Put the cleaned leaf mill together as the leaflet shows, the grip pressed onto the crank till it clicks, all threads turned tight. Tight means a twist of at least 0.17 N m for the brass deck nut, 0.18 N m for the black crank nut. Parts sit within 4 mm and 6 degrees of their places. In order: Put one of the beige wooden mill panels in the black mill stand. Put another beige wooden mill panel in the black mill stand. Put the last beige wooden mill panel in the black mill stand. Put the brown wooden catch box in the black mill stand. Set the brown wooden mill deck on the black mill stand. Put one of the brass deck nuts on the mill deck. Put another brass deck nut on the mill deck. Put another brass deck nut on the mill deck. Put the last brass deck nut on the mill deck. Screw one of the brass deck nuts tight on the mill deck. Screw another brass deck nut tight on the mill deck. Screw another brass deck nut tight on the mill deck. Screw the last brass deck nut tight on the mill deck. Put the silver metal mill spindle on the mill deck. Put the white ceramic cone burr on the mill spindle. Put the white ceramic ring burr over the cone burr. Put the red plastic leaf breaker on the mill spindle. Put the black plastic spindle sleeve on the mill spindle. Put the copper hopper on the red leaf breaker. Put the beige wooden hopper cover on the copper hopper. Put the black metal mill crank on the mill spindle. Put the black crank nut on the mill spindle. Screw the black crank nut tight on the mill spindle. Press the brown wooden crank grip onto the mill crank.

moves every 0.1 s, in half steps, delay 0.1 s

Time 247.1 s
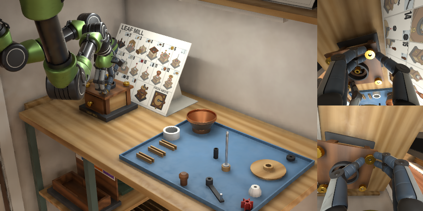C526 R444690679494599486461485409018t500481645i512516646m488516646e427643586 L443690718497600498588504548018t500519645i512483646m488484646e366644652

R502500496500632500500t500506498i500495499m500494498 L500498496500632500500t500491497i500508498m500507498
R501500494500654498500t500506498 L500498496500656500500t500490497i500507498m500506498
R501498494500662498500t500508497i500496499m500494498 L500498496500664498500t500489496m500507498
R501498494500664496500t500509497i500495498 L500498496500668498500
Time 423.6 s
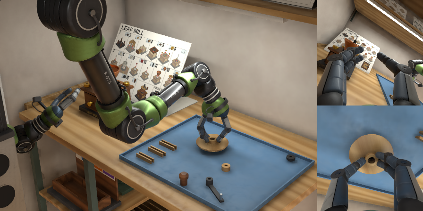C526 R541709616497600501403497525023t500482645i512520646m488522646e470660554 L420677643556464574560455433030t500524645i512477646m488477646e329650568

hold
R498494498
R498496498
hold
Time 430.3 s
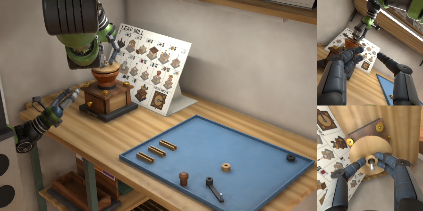C526 R445669697497600500411498454021t500482645i512518646m488522646e439626604 L420677643556464574560455433030t500524645i512477646m488477646e329650568

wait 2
R498500498502500502500
hold
R498504500
R498506498
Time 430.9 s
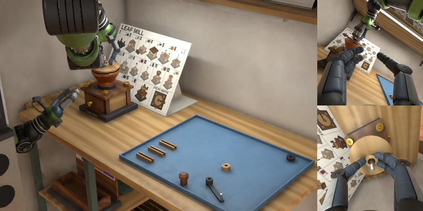C526 R444669698497600501411498454021t500482645i512518646m488522646e440626604 L420677643556464574560455433030t500524645i512477646m488477646e329650568

R500506498
R500506498
R500508496
R500510496
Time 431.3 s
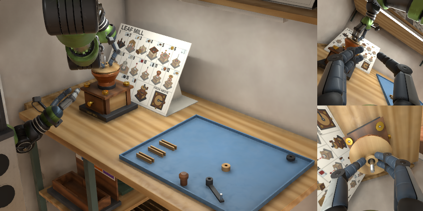C526 R444671698496600501411497454021t500482645i512518646m488522646e439626604 L420677643556464574560455433030t500524645i512477646m488477646e329650568

hold
hold
hold
hold
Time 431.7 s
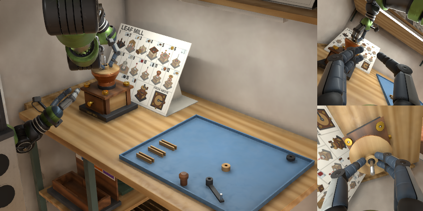C526 R444672698497600501411497454023t500481645i512519647m488523646e439627603 L420677643556464574560455433030t500524645i512477646m488477646e329650568

Rt500505498i500497499m500494498
Rt500501500i500500501m500499500
Rt500499500i500502500m500501500
Rt500497500i500503500m500503500
Rt500496500i500504500m500504500
Rt500491500i500507500m500507500
Rm500504500
Rt500494500m500501500
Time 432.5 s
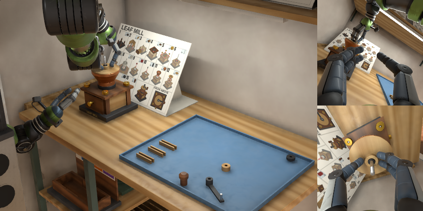C526 R444672698497600501411497454037t500474645i512525646m488529646e439627603 L420677643556464574560455433030t500524645i512477646m488477646e329650568

Ri500502500
hold
Ri500501500
hold
R502486496
R503466492500502500500
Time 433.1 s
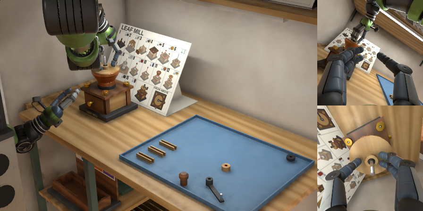C526 R444672698497600501411497454040t500471645i512528646m488528646e439627603 L420677643556464574560455433030t500524645i512477646m488477646e329650568

R513458471496508502500t500504500i500495500m500496500
R530464437492514505500
R553484401491522507500m500496500
R570504371491526509500t500501500i500499500m500499500
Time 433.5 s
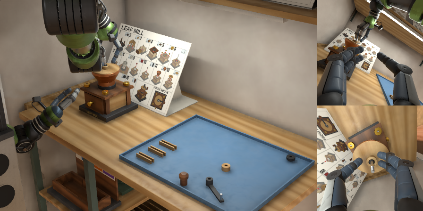C526 R448666691495600499409495459033t500475645i512523646m488525646e442631600 L420677643556464574559455433030t500524645i512477646m488477646e329650568

R585520355491528509500t500505499i500496499m500496499
R592530347491528507500t500501500i500499500m500499500
R596538346491526507500t500505499i500495499m500496499
R598544346492526505500t500500501i500499500m500500501
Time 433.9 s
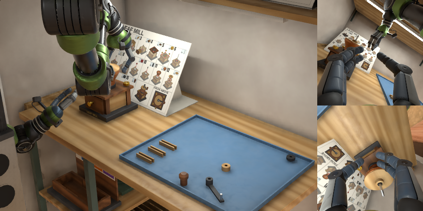C526 R461670669490599496404490473028t500477644i512521646m488523646e449646586 L420677643556464574559455433030t500524645i512477646m488477646e329650568

R598548348494526505500t500499501i500502501
R600550348494526503500i500503501
R602550350496526502500
R602550350496526500500t500499500
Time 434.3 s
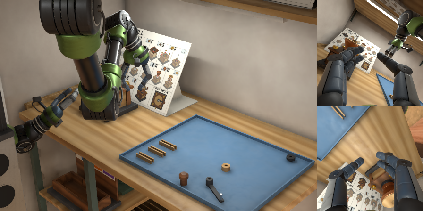C526 R477678646487599496402487487029t500477645i512522647m488523647e454657569 L420677643556464574559455433030t500524645i512477646m488477646e330650568

R603550352498524498500
R601550352498524498500
R601550354500524496500
R601550354500524496500
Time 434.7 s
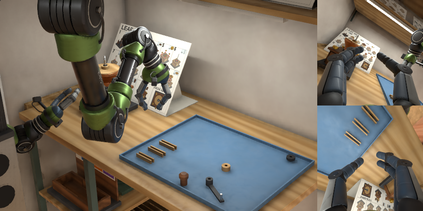C526 R493686623487599497401487500030t500476645i512523647m488523647e456663551 L420677643556464574559455433030t500524645i512477646m488477646e330650568

R601548352499524494500
R601548352499524492500
R599546352499524492500
R598544350499524490500
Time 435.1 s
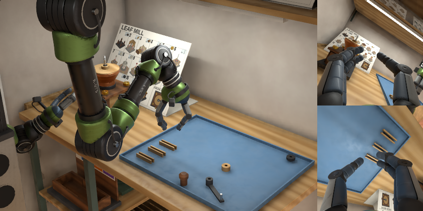C526 R511694598490599499402490515030t500476645i512523647m488523647e454666536 L420677643556463574560455433030t500524645i512477646m488477646e330650568

R596540348501524490500
R596538346501522488500
R588534349501522488500
R581532356499520486500
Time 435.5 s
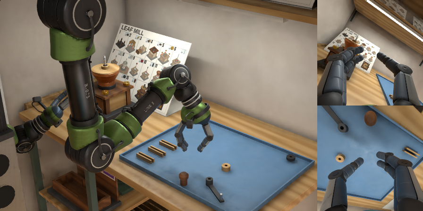C526 R524700577494600501403494525030t500476645i512523647m488523647e448667527 L420677643556463574560456433030t500524645i512477646m488477646e330650568

R563534380499518488500
R540544418
R522542454
R510530481
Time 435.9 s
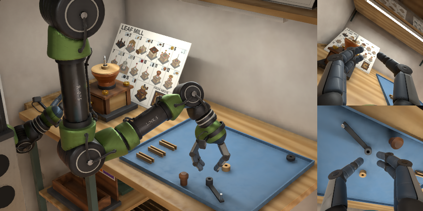C526 R532706562498600501405498532030t500476645i512523647m488523647e444666525 L420677642556463574560456433030t500524645i512477646m488477646e330650568

R503516494
hold
R500502500500500498500
hold
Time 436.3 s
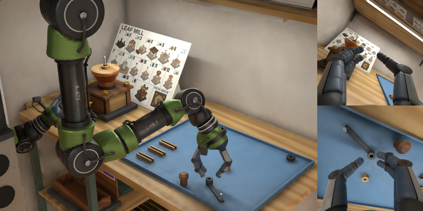C526 R533708561499600501405499533030t500476645i512523647m488523647e443666524 L420677643556463574560455433030t500524645i512477646m488477646e330650568

hold
R498502500500502498500
R496506500498502498500
R496508500
R498510500
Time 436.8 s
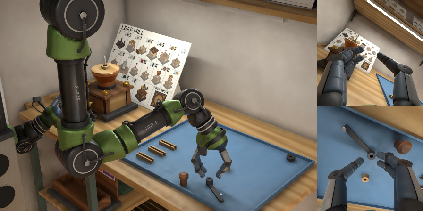C526 R533708561500600500406500533030t500476645i512523647m488523647e443666524 L420677643556463574560455433030t500524645i512477646m488477646e330650568

R498518500
R498524500
R498528500
R500524500t500504500i500496500m500496500
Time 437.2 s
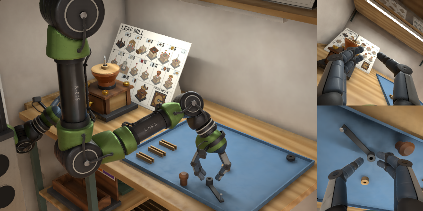C526 R533712561500600500406500533030t500476645i512523647m488523647e442666524 L420677643556463574560455433030t500524645i512477646m488477646e330650568

Rt500505500i500495500m500495500
R500508498i500495500m500495500
Rt500505500i500495500m500495500
Rt500502500i500498500m500498500
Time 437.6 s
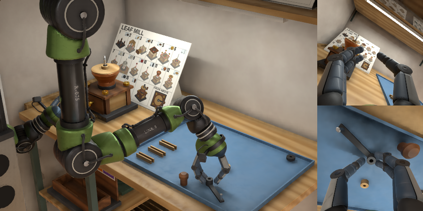C526 R533714561500600500406500533019t500481645i512517647m488518647e442666524 L420677643556463574560455433030t500524645i512477646m488477646e330650568

R500500500t500504499i500496499m500496499
Rt500510496i500492497m500492497
Rt500515494i500488496m500488496
Rt500514494i500489496m500488496
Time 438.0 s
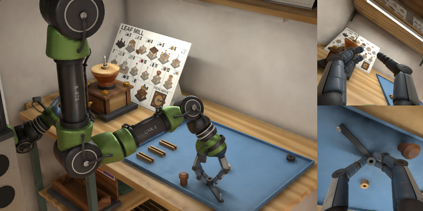C526 R533714561500600500406500533011t500486644i512513646m488515646e442666524 L420677643556463574560455433030t500524645i512477646m488477646e330650568

hold
Rm500488496
hold
hold
hold
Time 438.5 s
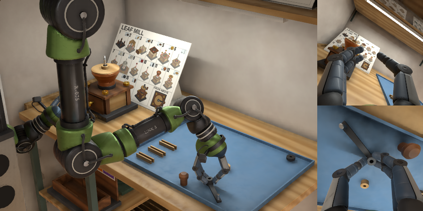C526 R533714561500600500406500533011t500486644i512513646m488514646e442666524 L420677643556463574560455433030t500524645i512477646m488477646e330650568

hold
R498500502
hold
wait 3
R500494500
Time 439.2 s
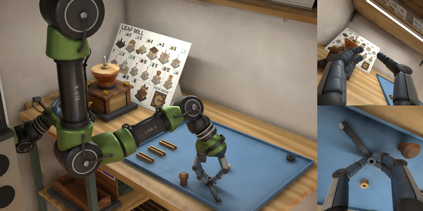C526 R533714562500600500406500533011t500486644i512513646m488514646e442666524 L420677643556463574560455433030t500524645i512477646m488477646e330650568

R500488500
R500480500
R498474500
R498472500
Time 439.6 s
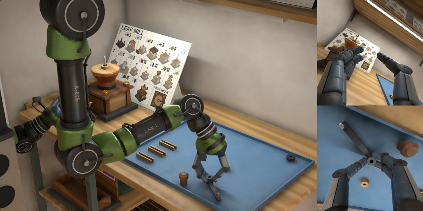C526 R533712562500600500406500533011t500486644i512513646m488514646e442666524 L420677643556463574560455433030t500524645i512477646m488477646e330650568

R498474500
R500480500
R500484500
hold
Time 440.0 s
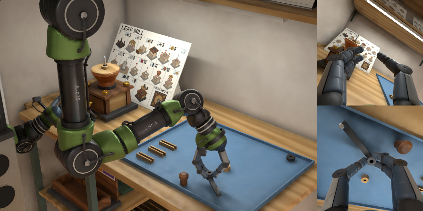C526 R533708562500600500406500533011t500486644i512513646m488514646e443666524 L420677643556463574560455433030t500524645i512477646m488477646e330650568

hold
hold
Rm500487495
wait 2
R488482517500498500500
R473468537500494500500
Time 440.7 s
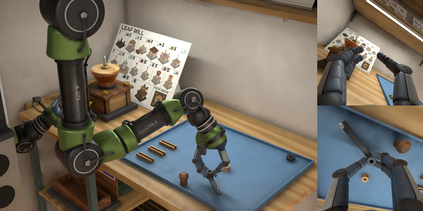C526 R533708562500600500406500533011t500486644i512513646m488514646e443666524 L420677643556463574560455433030t500524645i512477646m488477646e330650568

R453454573500490500500
R433450603500488500500
R420450626498486500500
R411452639498484500500
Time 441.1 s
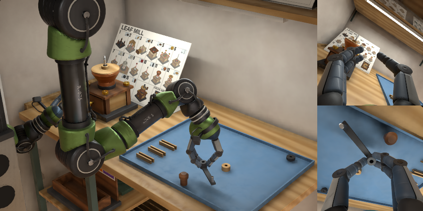C526 R526701573501600500404501529011t500486644i512513646m488514646e445666524 L420677642556463574560455433030t500524645i512477646m488477646e329650568

R409452647500482502500
R408454649500482502500
R408454651500482502500
R406454650500482502500
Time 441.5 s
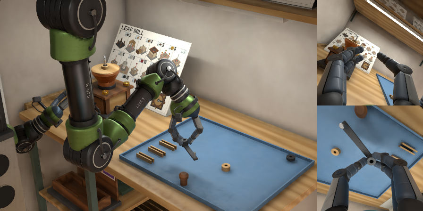C526 R512694595501600499402501520010t500486644i512513646m488514646e451666532 L420677643556463574560455433030t500524645i512477646m488477646e329650568

R406454650500482502500
R406452650500482502500
R406452650500482502500
R408450651500482502500
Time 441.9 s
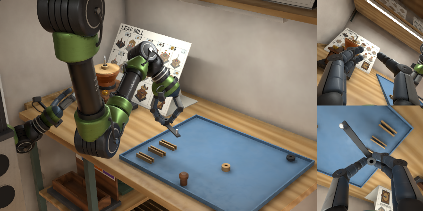C526 R498687619501600498401501510010t500486644i512513646m488514646e454664548 L420677643556464574560455433030t500524645i512477646m488477646e329650568

R408448649500482502500
R407446647500482502500
R405444646500482502500
R405442644500482502500t500511496
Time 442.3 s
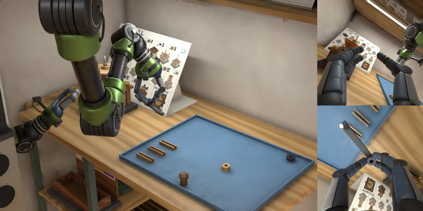C526 R482679645500600497400500499010t500486644i512513646m488514646e453657568 L420677643556464574560455433030t500524645i512477646m488477646e329650568

R407438641500482502500
R407434639502482500500
R407432637502482500500
R404428636502482500500
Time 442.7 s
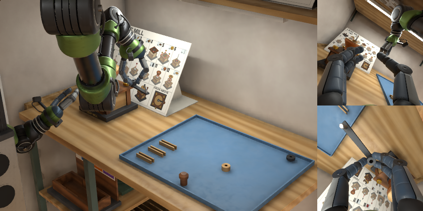C526 R469671665500600497400500491011t500486644i512513646m488514646e448645587 L420677643556464574560455433030t500524645i512477646m488477646e329650568

R404426632502482500500
R406422627502484502500
R409426617502484502500
R417434604502486502500t500511496i500492497m500488495
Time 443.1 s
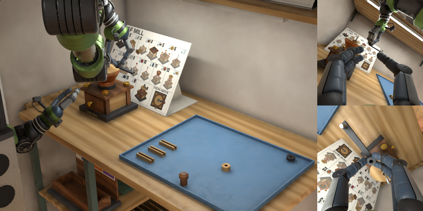C526 R454660686501600497402500482011t500486644i512513646m488514646e441627604 L420677643556464574560455433030t500524645i512477646m488477646e329650568

R437462576502488500500
R458492548
R480508522
hold
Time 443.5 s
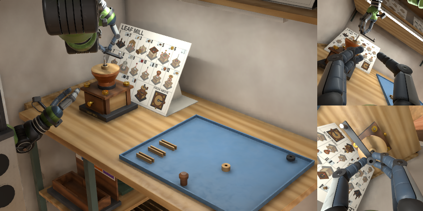C526 R444655698501600497403500476011t500485644i512513646m488514646e437614611 L420677643556464574560455433030t500524645i512477646m488477646e329650568

hold
hold
hold
hold
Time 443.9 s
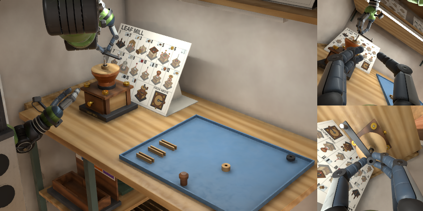C526 R444656699501600498403500476011t500485644i512512646m488514646e437613611 L420677643556464574560455433030t500524645i512477646m488477646e329650568

hold
hold
R499496494
hold
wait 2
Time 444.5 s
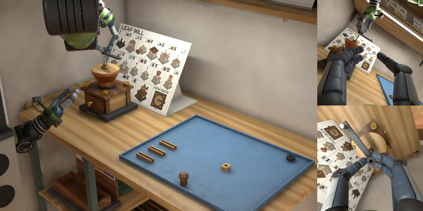C526 R444655699501600498403500476011t500485644i512512646m488514646e437614611 L420677643556464574560455433030t500524645i512477646m488477646e329650568

hold
R501502492498500500500
R501506490496500500500
R501508490
R499510492
R499510494
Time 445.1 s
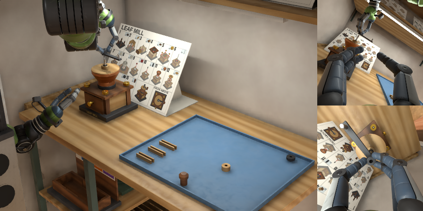C526 R444657698501600496403500476011t500485644i512512646m488514646e437614611 L420677643556464574560455433030t500524645i512477646m488477646e329650568

R500512496
hold
hold
hold
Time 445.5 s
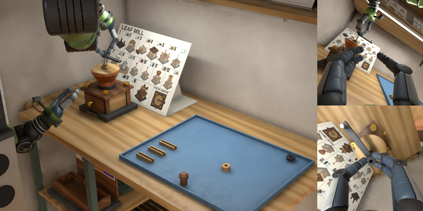C526 R444658698500600496403499476011t500485644i512512646m488514646e437614610 L420677643556464574560455433030t500524645i512477646m488477646e329650568

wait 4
R502500496
R502510496
R500522496i500493498
R500532496
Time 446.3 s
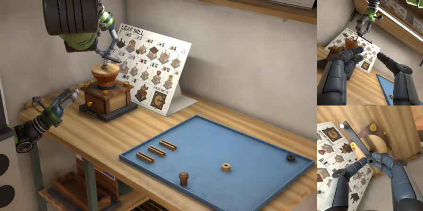C526 R444659698500600496403499476011t500485644i512512646m488514646e437615610 L420677643556464574560455433030t500524645i512477646m488477646e329650568

R500536496
R500532496
R500526496t500511496i500494497m500489495
R500516496t500510496
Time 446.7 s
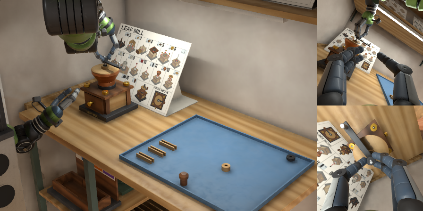C526 R444665698501600496403499476011t500485644i512513646m488514646e437616610 L420677643556464574560455433030t500524645i512477646m488477646e329650568

Ri500494498m500490496
hold
Rt500512495i500493497m500488495
Ri500492497
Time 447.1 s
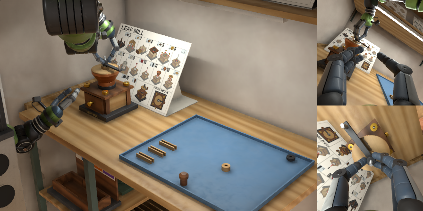C526 R444667698501600496403499476011t500485644i512513646m488514646e437616610 L420677643556464574560455433030t500524645i512477646m488477646e329650568

hold
Rt500509497i500494498m500491497
Rt500503499i500498499m500497499
Rt500499500i500501500m500501500
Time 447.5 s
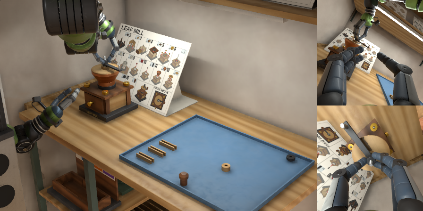C526 R444667698500600496403499476011t500485645i512513646m488514646e437616610 L420677643556464574560455433030t500524645i512477646m488477646e329650568

Rt500498500i500502500m500502500
Rt500497500i500503500m500503500
Rt500496500i500504500m500504500
Rt500494500i500507500m500506500
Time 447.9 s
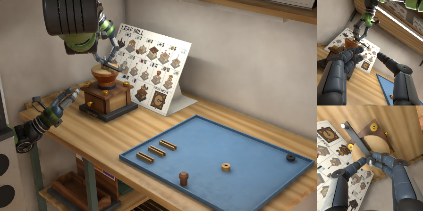C526 R444667698501600496403499476017t500482645i512515646m488516646e437616610 L420677643556464574560455433030t500524645i512477646m488477646e329650568

Rt500496500
Rm500503501
Rt500499501i500502501
hold
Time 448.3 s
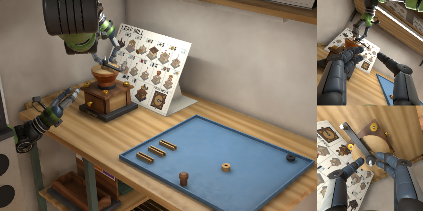C526 R444667698501600496403500476028t500477646i512522647m488522647e437616610 L420677643556464574560455433030t500524645i512477646m488477646e329650568

hold
R500494498
R500476496
R501454494t500497500i500503500m500503500
R510436477502500502500
R524432454502502502500
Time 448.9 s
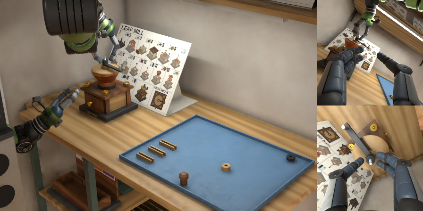C526 R444663697500600496403500476031t500476646i512523647m488523647e437616609 L420677643556464574560455433030t500524645i512477646m488477646e329650568

R555454422504504502500
R587480399504506502500
R614508389502508502500
R630526389502508500500
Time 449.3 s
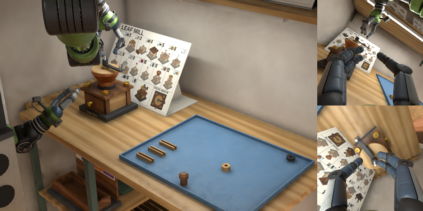C526 R452656687499600499403499478034t500474646i512525647m488525647e443631601 L420677643556464574559455433030t500524645i512477646m488477646e329650568

R639538394502508500500
R643544398502508500500
R645546402502508500500
R648548404502508500500
